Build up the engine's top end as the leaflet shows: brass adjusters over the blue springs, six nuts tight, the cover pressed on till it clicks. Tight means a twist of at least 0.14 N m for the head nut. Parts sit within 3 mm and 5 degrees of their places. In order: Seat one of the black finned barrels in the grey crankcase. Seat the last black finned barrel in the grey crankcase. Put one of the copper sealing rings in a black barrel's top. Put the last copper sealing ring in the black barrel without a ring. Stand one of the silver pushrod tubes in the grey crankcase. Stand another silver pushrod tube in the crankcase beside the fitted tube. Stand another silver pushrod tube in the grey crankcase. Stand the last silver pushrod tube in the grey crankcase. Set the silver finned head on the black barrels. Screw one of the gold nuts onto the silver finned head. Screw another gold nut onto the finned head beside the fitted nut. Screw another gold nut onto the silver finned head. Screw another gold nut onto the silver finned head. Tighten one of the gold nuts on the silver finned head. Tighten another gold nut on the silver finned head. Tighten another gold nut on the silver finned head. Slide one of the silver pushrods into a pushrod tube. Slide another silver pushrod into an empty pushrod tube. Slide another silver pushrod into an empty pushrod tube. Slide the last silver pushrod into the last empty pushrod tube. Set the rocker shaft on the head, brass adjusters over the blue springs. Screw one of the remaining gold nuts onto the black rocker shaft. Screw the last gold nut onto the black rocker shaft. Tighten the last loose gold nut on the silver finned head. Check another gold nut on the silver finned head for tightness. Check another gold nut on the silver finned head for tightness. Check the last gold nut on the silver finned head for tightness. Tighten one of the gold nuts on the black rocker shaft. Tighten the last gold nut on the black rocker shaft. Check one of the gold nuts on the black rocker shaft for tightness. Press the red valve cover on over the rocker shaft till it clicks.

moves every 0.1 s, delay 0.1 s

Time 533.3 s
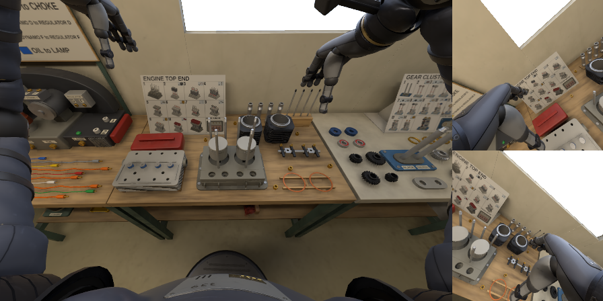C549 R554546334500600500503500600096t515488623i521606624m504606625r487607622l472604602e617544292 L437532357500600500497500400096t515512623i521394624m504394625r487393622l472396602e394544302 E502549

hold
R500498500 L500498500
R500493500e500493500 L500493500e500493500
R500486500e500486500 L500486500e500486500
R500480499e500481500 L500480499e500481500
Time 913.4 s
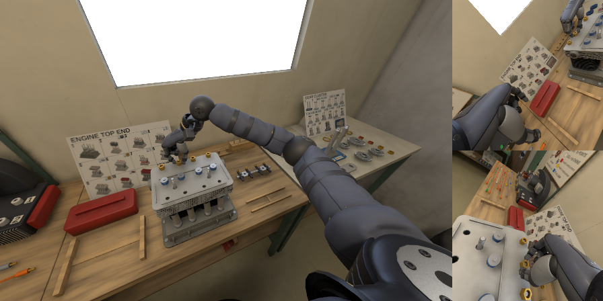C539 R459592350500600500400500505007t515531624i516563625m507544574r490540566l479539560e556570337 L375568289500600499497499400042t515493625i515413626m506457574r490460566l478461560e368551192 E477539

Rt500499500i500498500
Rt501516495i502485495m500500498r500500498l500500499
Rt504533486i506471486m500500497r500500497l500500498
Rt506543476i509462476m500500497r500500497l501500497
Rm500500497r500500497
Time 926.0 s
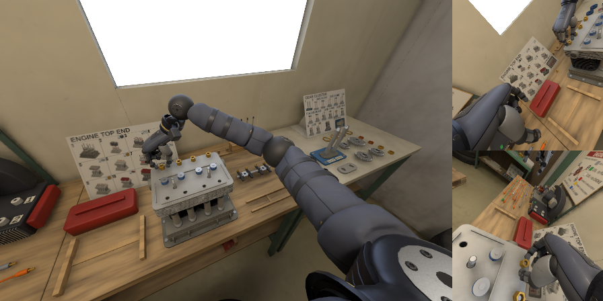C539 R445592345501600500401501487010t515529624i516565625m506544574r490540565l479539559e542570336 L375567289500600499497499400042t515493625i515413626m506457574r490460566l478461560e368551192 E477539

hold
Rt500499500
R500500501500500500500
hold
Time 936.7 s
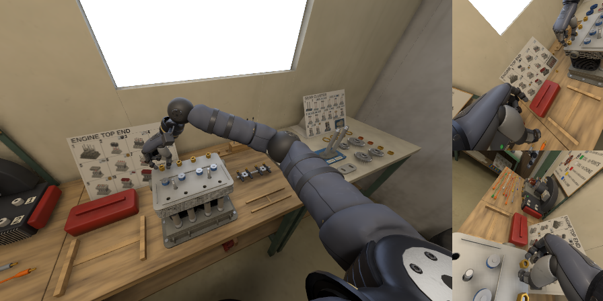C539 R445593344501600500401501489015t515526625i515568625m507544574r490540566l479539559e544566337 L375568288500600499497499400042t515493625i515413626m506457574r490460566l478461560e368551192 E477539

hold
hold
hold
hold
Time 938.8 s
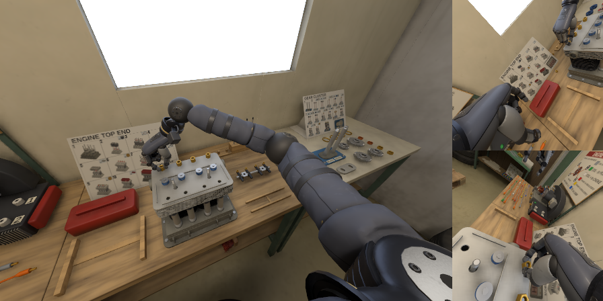C539 R445593344500600500402500481000t509535623i518556624m507544570r490541562l479540556e542567337 L375568289500600500497500400042t515493625i515413626m506457574r490460566l478461560e367551193 E477539

Rm500500497r500500497l500500498
hold
Rm500500497r500501497l500501498
hold
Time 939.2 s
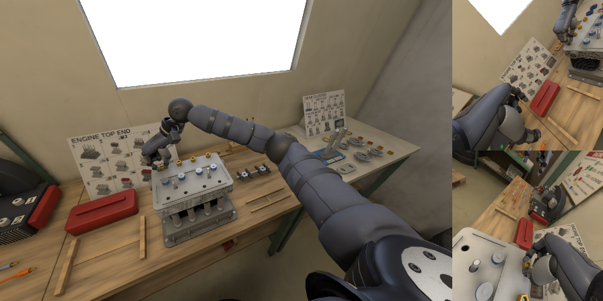C539 R445593343500600500402500481000t509535623i518556624m507544567r490540559l479540553e542567337 L375568289500600500497500400042t515493625i515413626m506457574r490460566l478461560e367551192 E477539

hold
R498499506500507500500m500501498r499501499l500501499
R498499506500513500500
R498499506501516500500
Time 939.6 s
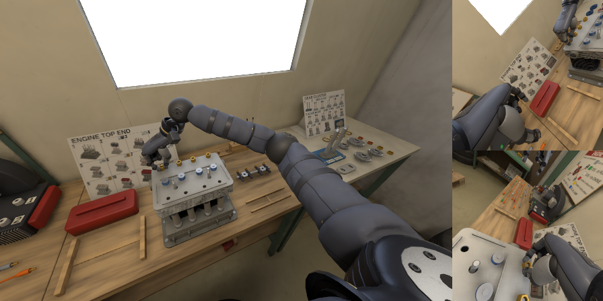C539 R445593343501600499401501484000t509535623i518556624m507544564r490542557l478541551e542567337 L375568289500600500497500400042t515493625i515413626m506457574r490460566l478461560e368551192 E477539

R498499507501517501500
R499499507501517501500
R499499508501516500500
R499499508501516499500e502492501
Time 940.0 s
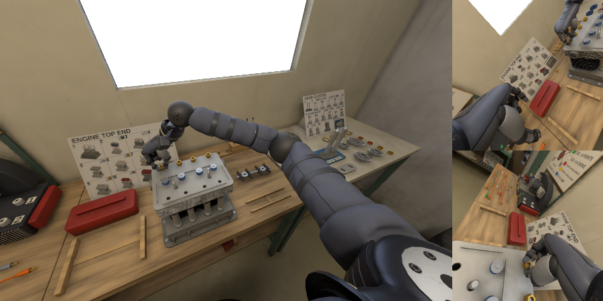C539 R445593343500600499400500507000t505535623i518555624m507545563r490542556l478542551e545567338 L375568289500600500497500400042t515493625i515413626m506457574r490460566l478461560e368551193 E477539

R500499508501516500500t519541477r500501499e502490502
R500499508502511500500e502494501
hold
hold
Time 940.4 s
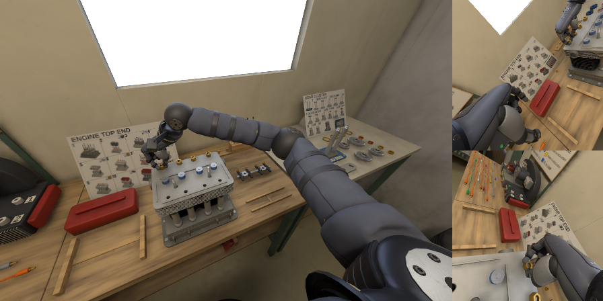C539 R444593343500600499403500525000t502536622i519553623m507545563r490543556l478542551e546564338 L375568289500600499497499400042t515493625i515413626m506457574r490460566l478461560e368551193 E477539

Rt522542477i505468479
hold
R501499509501505499500t523542476
R501499509501509499500
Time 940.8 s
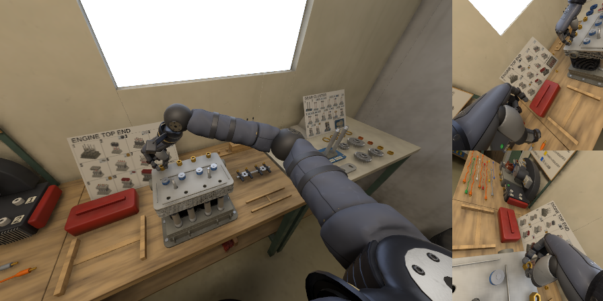C539 R444593343500600499404500526000t502535622i519553623m507545563r490543556l478542551e546565338 L375568289500600500497500400042t515493625i515413626m506457574r490460566l478461560e368551193 E477539

R502499509501511500500
R502499509501511500500t524542476i505468478
R502499509501508499500
hold
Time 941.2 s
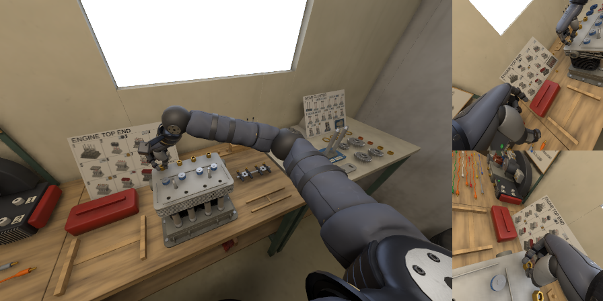C539 R444593343500600499408500539000t501536622i519552623m507545563r490543556l478542551e546564338 L375568289500600500497500400042t515493625i515413626m506457574r490460566l478461560e368551193 E477539

Rt526542475i505469478
hold
hold
R502499509501506499500t527542475
R502499509501511499500
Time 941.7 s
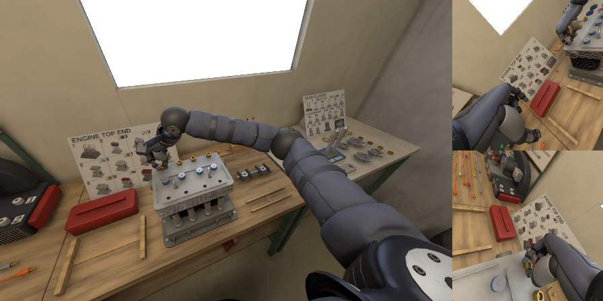C539 R444593343500600499408500540000t501536622i519552623m507545563r490543556l478542551e545564338 L375568289500600500497500400042t515493625i515413626m506457574r490460566l478461560e368551193 E477539

R502499509501513499500
R503499508501513499500
R503498508502509499500
hold
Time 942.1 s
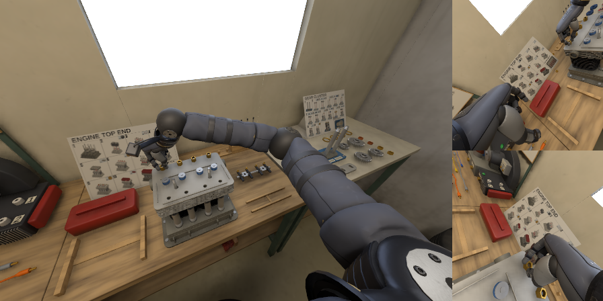C539 R444593343500600499416501554000t500537621i519552623m507545563r490543556l478542551e544564338 L375568289500600500497500400042t515493625i515413626m506457574r490460566l478461560e368551193 E477539

R504498509501502499500
hold
hold
R501501502500500500500
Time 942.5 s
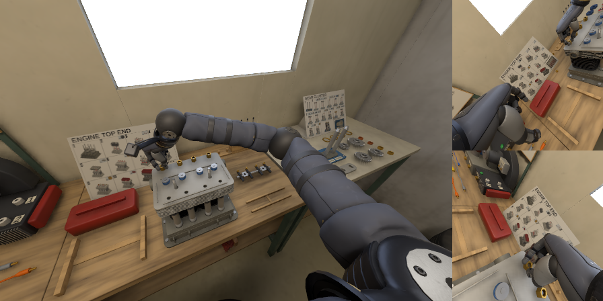C539 R444593343500600499416501554000t500537621i519551623m507545563r490543556l478542551e544563338 L375568289500600500497500400042t515493625i515413626m506457574r490460566l478461560e368551193 E477539

hold
hold
hold
R500500500500500500500
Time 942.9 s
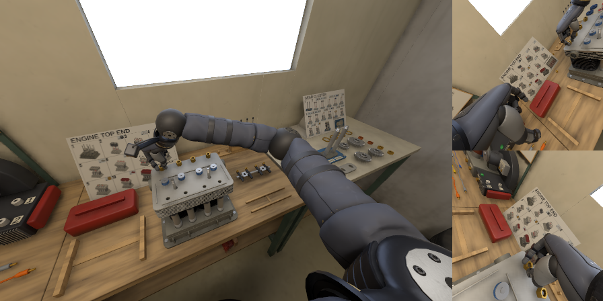C539 R444593342499600498416500554000t499537621i519552623m507545563r490543556l478542551e543564337 L375568289500600499497499400042t515493625i515413626m506457574r490460566l478461560e368551192 E477539

hold
hold
hold
Rt528541477i505470480
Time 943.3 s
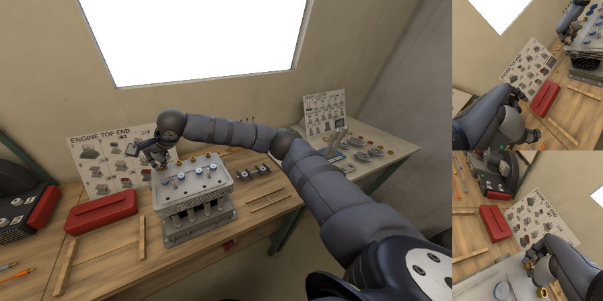C539 R444593342498600498415499553000t499537621i519552623m507545563r490543556l478542551e544564337 L375568288500600499497499400042t515493625i515413626m506457574r490460566l478461560e368551192 E477539

Rt516521494i501485492
Rt501500500i500501500
Rt500498500i500502500
Rt501497500i500504501
Rt502497500i500505501
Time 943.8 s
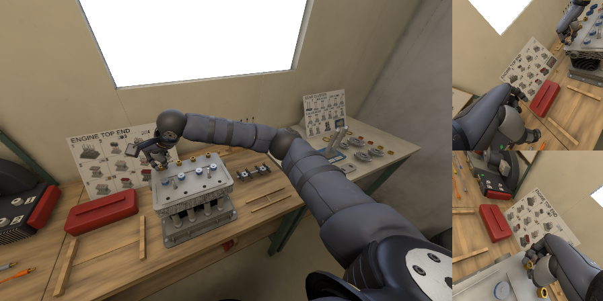C539 R444593342498600498415500553000t498535621i519552623m507545563r490543556l478542551e544564337 L375568289500600499497499400042t515493625i515413626m506457574r490460566l478461560e368551192 E477539

Rt507490502i499512502m500499503r500499502l500499502
Rt513490503i497514502m500499506r500499504l500499503
Rt513493502i497509501m500500506r500497505l501497504
Rt508499501m500500506r500499506l501499505
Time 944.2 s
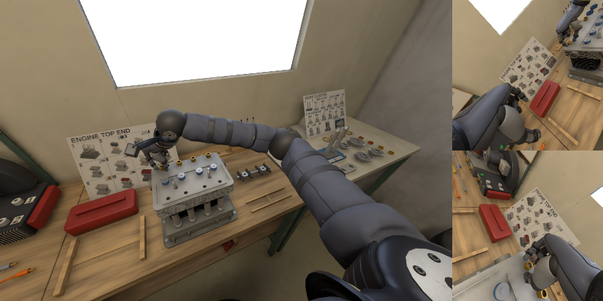C539 R444593342499600498416500554013t506526623i518564625m507544566r490542558l478541553e544564337 L375568288500600499497499400042t515493625i515413626m506457574r490460566l478461560e368551192 E477539

Ri499501500m499500505r500500504
R500500500t502501500i499501500m499500504r500501503l500500503
Rm500500502r500500502
Rm500500502r500500502l500500502
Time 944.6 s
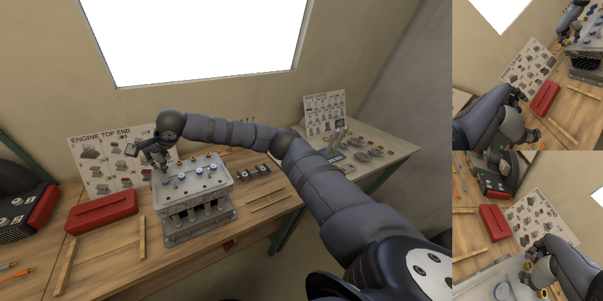C539 R444593342499600498416500554016t514525624i516568625m506544573r490541564l479539558e544564337 L375568289500600499497499400042t515493625i515413626m506457574r490460566l478461560e368551192 E477539

Rm500500501
Rr500500501
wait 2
R501490502501502498500
R503474506502503498500
R503464507
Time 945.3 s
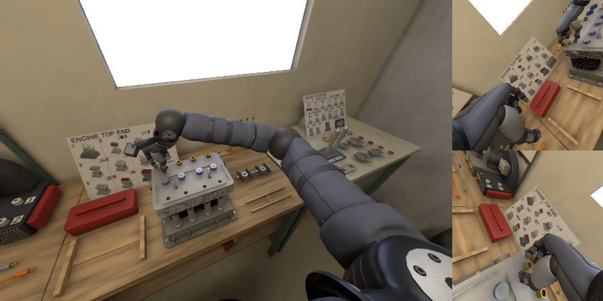C539 R444592342500600499416501555016t515525624i515569625m506544574r490541566l478539560e543563337 L375568288500600499497499400042t515493625i515413626m506457574r490460566l478461560e368551192 E477539

R502463503
R501473500
R500488500
hold
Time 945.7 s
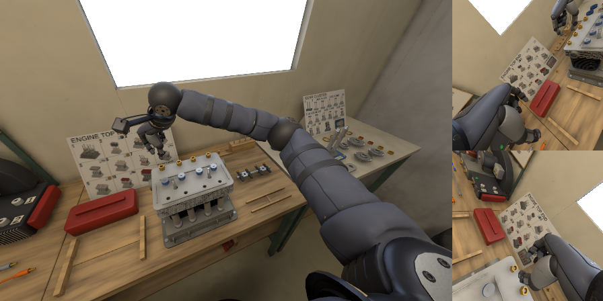C539 R445578344500600500417500556016t515525624i515569625m506544574r490541566l478539560e541555337 L375568289500600499497499400042t515493625i515413626m506457574r490460566l478461560e368551192 E477539

hold
hold
Rt500499501i500502501m500500501
Rt500491502i500512502m499501513
Rt500477502i501524502m498517537
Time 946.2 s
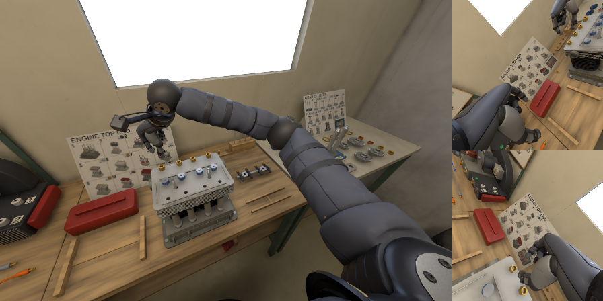C539 R445577344500600500417500556017t515524624i515569625m506543574r490541566l478539560e541555337 L375568289500600499497499400042t515493625i515413626m506457574r490460566l478461560e368551192 E477539

Rt501469499i504529499m498540546
Rt501474497i507522497m499554533
Ri507512497m502542513
Rm502525501
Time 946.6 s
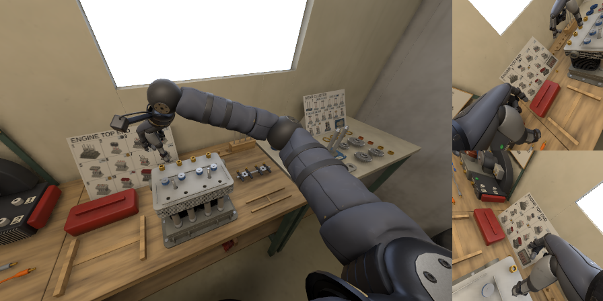C539 R445577344500600500417500556082t515494625i520601626m504581624r490541566l478539560e541555337 L375568289500600499497499400042t515493625i515413626m506457574r490460566l478461560e368551192 E477539

hold
hold
R502500502501500499500i500499500m501499500
R510500511506498498500t500503501i500498501
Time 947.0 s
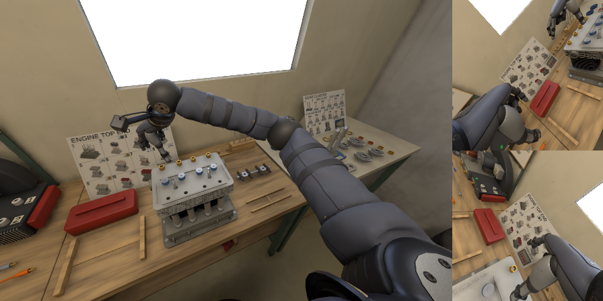C539 R445577344500600500417500556096t515488623i524605625m506606625r490541566l478539560e541555337 L375568289500600499497499400042t515493625i515413626m506457574r490460566l478461560e368551192 E477539

R518500521512496497500t500511503i500495502m500494501r500500498l501500499
R524500526515495496500t500504501i500498500m500496500r500499500l501500500e523495502
R526501528516495495500t500510502i500495501m500493500r500500499l500500499e524495501 Le500500500
R526502528516495495500t500499499i500502499m500498500r500500501l500500501e525496500
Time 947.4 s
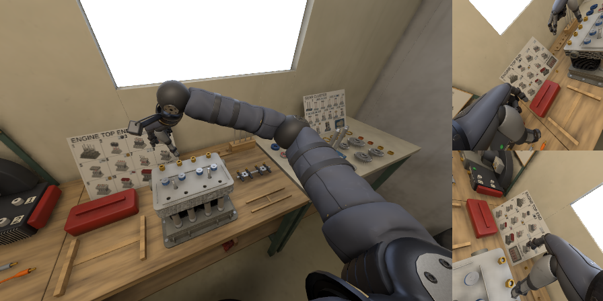C539 R451578352504599515414496552089t515495625i523598627m506601626r490540565l479539559e548555338 L375569289500600499497499400042t515493625i515413626m506457574r490460566l478461560e368551192 E477539

R525502529516495495500t500501499i500504498m500495500
R524500530516495495500t499500499
R525501529516495495500t499503500i501500498m500496500
R526502528516495496500t500504500i501497498m500496500
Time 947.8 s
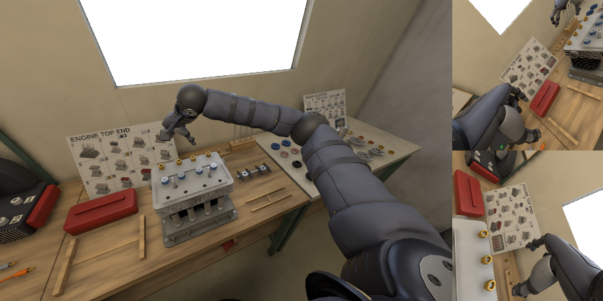C539 R463577366509592538410491543083t515498625i523595627m506596625r490540566l479539560e558552338 L375567288500600499497499400042t515493625i515413626m506457574r490460566l478461560e368551192 E477539

R526502528516495496500i500496498m500495500
R526503529516495495500t500503500i500499499m500495500
R526503529516495495500t500503500i500496500m500495500
R526502529516495495500t500503500i500495500m500495500
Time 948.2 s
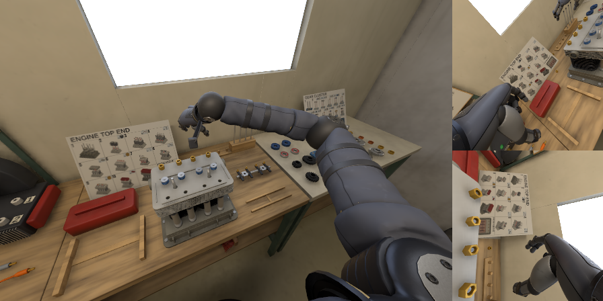C539 R474577379512579560407488534074t515502625i523592625m506590626r490540566l479539560e569555336 L375567289500600499497499400042t515493625i515413626m506457574r490460566l478461560e368551192 E477539

R526503529516495495500t500507500i500495500m500495500e526502492
R526505529516495496500t500503500i500495500m500495500
R526507529516495496500t500506500i500495500m500495500
R526511530516495495500t500503500i500495500m500496500
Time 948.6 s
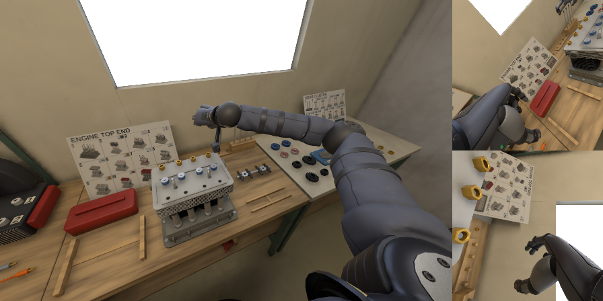C539 R485578393511562578404488524062t515507625i524586625m506584626r490540566l479539560e580557333 L375568289500600499497499400042t515493625i515413626m506457574r490460566l478461560e368551192 E477539

R526514530516495495500t500507500i500495500m500495500
R525519529517494495500t500503500i500495500m500495500
R525523529517494496500t500506500i500495500m500495500
R525527529516495496500i500495500m500496500
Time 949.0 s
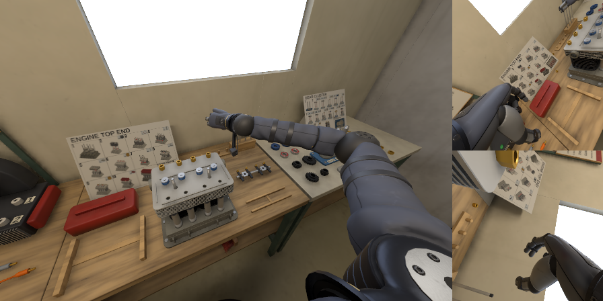C539 R496584406508540591401491513050t515513625i523579625m506577626r490540566l479539560e589563329 L375568288500600499497499400042t515493625i515413626m506457574r490460566l478461560e368551192 E477539

R525530529516495496500t500507500i500495500m500494500
R525531529517495496500i500495500
R524531529516495495500t500505500i500495500m500495500
R520527526513496496500t500505500i500495500
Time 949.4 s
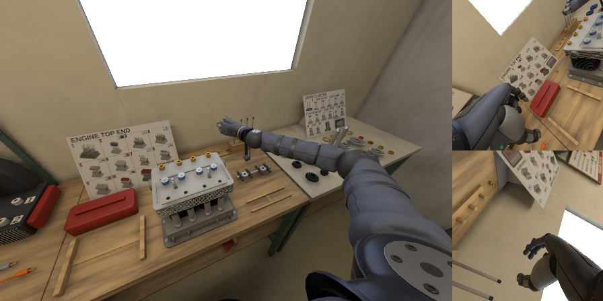C539 R506595419503517599400495504037t515520625i523573625m506571626r490540566l479539560e592577324 L375568288500600499497499400042t515493625i515413626m506457574r490460566l478461560e368551192 E477539

R515520522511497497500t500504499i500498500m500498499
R511515521508498497500i500498500
R507509521t500502500i500499500
R502503518
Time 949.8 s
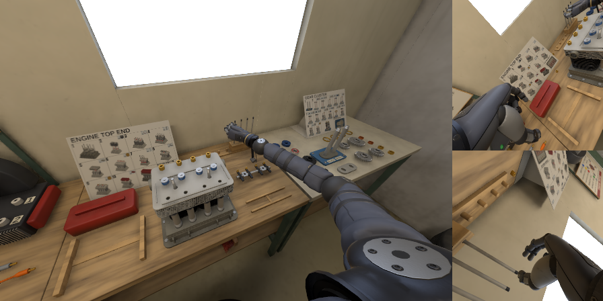C539 R513604430498501600400500498028t515525624i523568625m506567625r490540566l479539560e585596318 L375568288500600499497499400042t515493625i515413626m506457574r490460566l478461560e368551192 E477539

R500500509m500501501
hold
hold
hold
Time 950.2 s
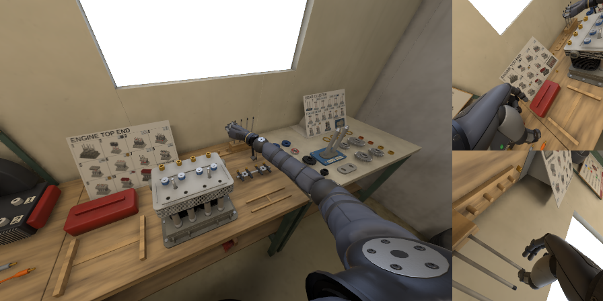C539 R514605434498500600400500498027t515526625i523568625m506568625r490540566l479539560e580599319 L375568288500600499497499400042t515493625i515413626m506457574r490460566l478461560e368551192 E477539

hold
hold
R500499500
hold
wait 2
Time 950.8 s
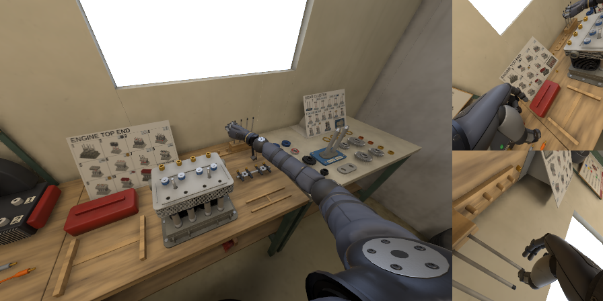C539 R514605434498500600400500498027t515526625i523568625m506569626r490540566l479539560e580599319 L375568289500600499497499400042t515493625i515413626m506457574r490460566l478461560e368551192 E477539

hold
hold
hold
R500499500
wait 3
R500500507
R500500514e481505503
R500500517e477504505
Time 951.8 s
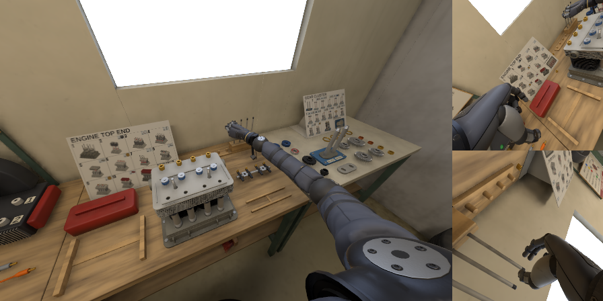C539 R514605437498500600400500498027t515526625i523568625m506569626r490540566l479539560e579599320 L375568289500600499497499400042t515493625i515413626m506457574r490460566l478461560e368551192 E477539

R500502516500500500500e480501506
R501500510
hold
hold
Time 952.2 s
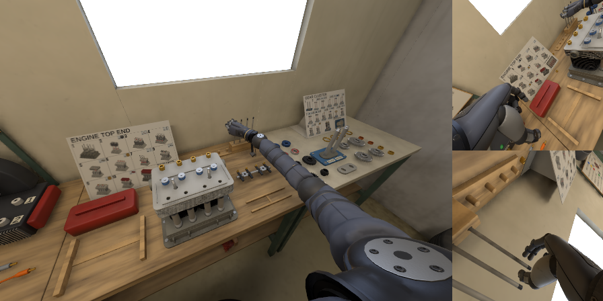C539 R514605442498500600400500498027t515526625i523568625m506569626r490540566l479539560e571600322 L375568288500600499497499400042t515493625i515413626m506457574r490460566l478461560e368551192 E477539

Rt500505500i500496500m500495500
Ri500495500m500494500
Rt500505500i500495500m500494500
Rt499505500i500495500m500494500
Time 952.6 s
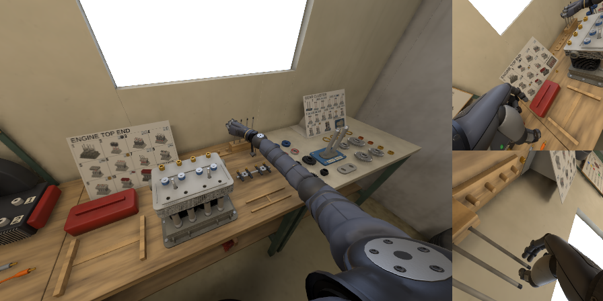C539 R514605442498500600400500498018t516530625i523564625m506564626r490540566l479539560e571600322 L375568288500600499497499400042t515493625i515413626m506457574r490460566l478461560e368551192 E477539

R500500500t499505500i500495500m500494500
Rt500505500i500495500m500494500
Rt500505500i500494500m500494500
Rt500505500i500494500m500494500
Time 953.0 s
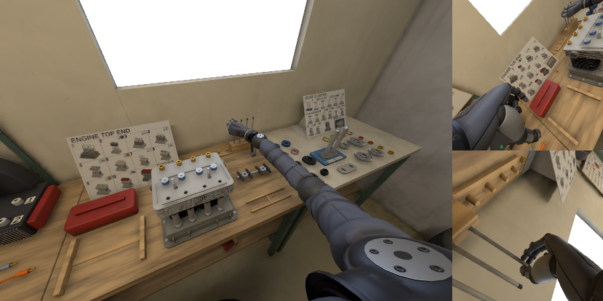C539 R514605442498500600400500498006t515536625i524558626m506557626r490540566l479539560e571600322 L375568289500600499497499400042t515493625i515413626m506457574r490460566l478461560e368551192 E477539

Rt500500499i500494500m500499499
Rt501507498i500498499m500497498l500500499
Rt501513496i499496498m499495497r500500498l500500498
Rt502518494i498495497m499492497r500500497l501500497
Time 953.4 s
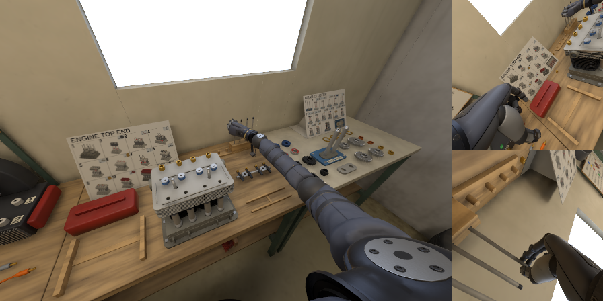C539 R514605442498500600400500498004t515535625i524555626m507555626r490540566l479539559e571600322 L375568289500600499497499400042t515493625i515413626m506457574r490460566l478461560e368551192 E477539

Ri498493497m499492496r500500497
Rr500500497l501500497
Rr500500497
Rr500500497l500500498
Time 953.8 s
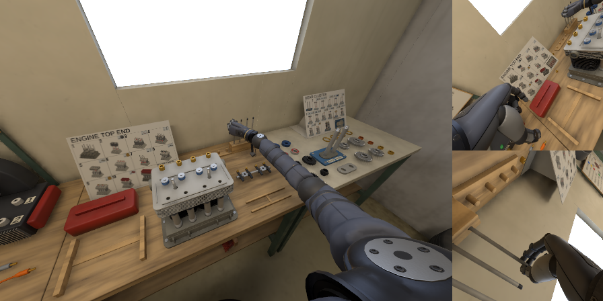C539 R514605442498500600400500498002t515537624i524555626m506555626r490540562l479539556e571600322 L375568288500600499497499400042t515493625i515413626m506457574r490460566l478461560e368551192 E477539

Rr500500497l500500498
hold
Rt501515495r500501497l500501498
R500498500
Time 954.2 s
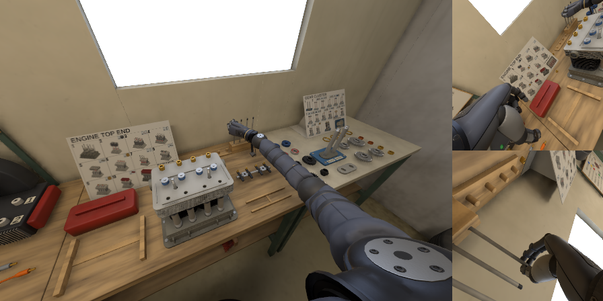C539 R514605442498500600400500498002t515537624i524555626m506555626r490540559l479539553e571600322 L375568288500600499497499400042t515493625i515413626m506457574r490460566l478461560e368551192 E477539

R500488500
R500478500r499501499l500501499
R500472499
R500471499
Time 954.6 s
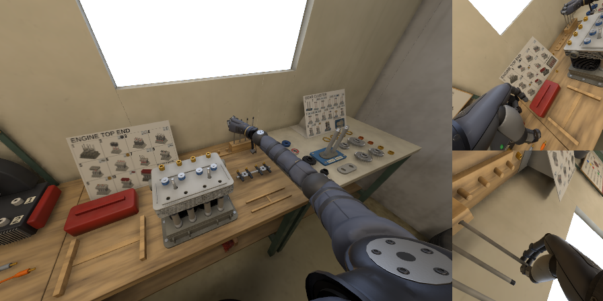C539 R514599442498500600400500498002t515537625i524555626m506555626r490541557l478541552e574596323 L375568288500600499497499400042t515493625i515413626m506457574r490460566l478461560e368551192 E477539

R500470500r500502499l500501499
R500471500
R501471497500499500500
R501470493500498500500
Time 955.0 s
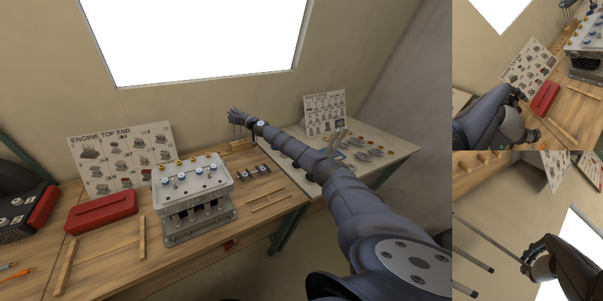C539 R514586442498500600400500498002t515537625i524555626m506555626r490543556l478542551e581585327 L375568288500600499497499400042t515493625i515413626m506457574r490460566l478461560e368551192 E477539

R501469481500495500500
R502467468500492500500
R503467460500491500500
R503466457500490500500
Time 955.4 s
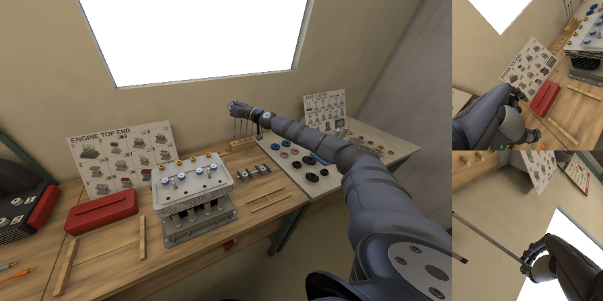C539 R514573432490500599401500490002t515537625i524555626m506555626r490543556l478542551e591571326 L375568288500600499497499400042t515493625i515413626m506457574r490460566l478461560e368551192 E477539

R502467456500489500500
R501469455500489500500
R501471454500489500500
R501472452500488500500
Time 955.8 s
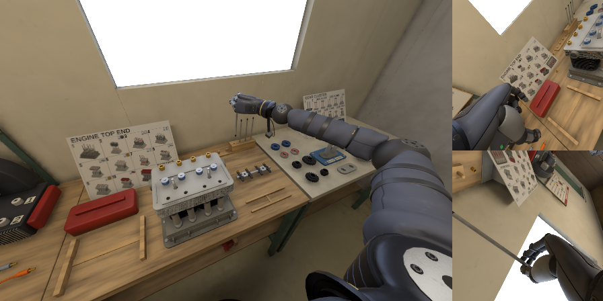C539 R514560412475500597403500475002t515537625i524555626m506555626r490543556l478542551e605560318 L375568288500600499497499400042t515493625i515413626m506457574r490460566l478461560e368551192 E477539

R501474450500488500500
R501476450500488500500
R501479450500488500500
R501480449501487500500i498492497
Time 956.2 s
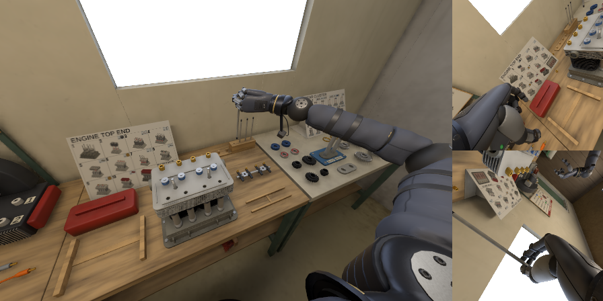C539 R515550391459500591409500459002t515537625i524555626m506555626r490543556l478542551e615556308 L375568289500600499497499400042t515493625i515413626m506457574r490460566l478461560e368551192 E477539

R501480448501487500500
R501480449500488500500
R499480449500488500500
R497481449501487500500
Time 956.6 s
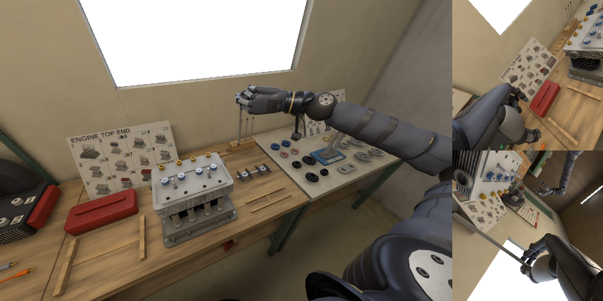C539 R515542369444500583417499444002t515537625i523555626m506555626r490543556l478542551e623555297 L375568289500600499497499400042t515493625i515413626m506457574r490460566l478461560e368551192 E477539

R491483450501486500500
R483486452501486500500
R473490456500486500500
R465494461500486500500
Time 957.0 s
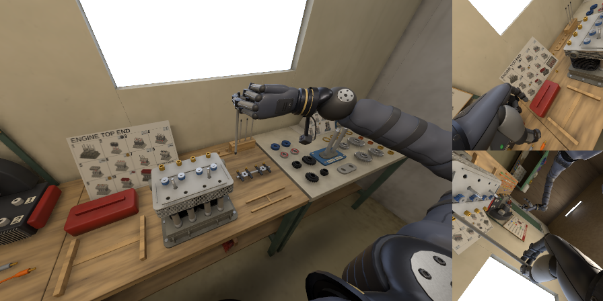C539 R509535347429500570430500429002t515537625i523555626m506555626r490543556l478542551e626554292 L375568289500600499497499400042t515493625i515413626m506457574r490460566l478461560e368551192 E477539

R460498466500486500500
R457500469501487500500
R456501470501488500500e474497536 Le500500501
R456501471500488500500
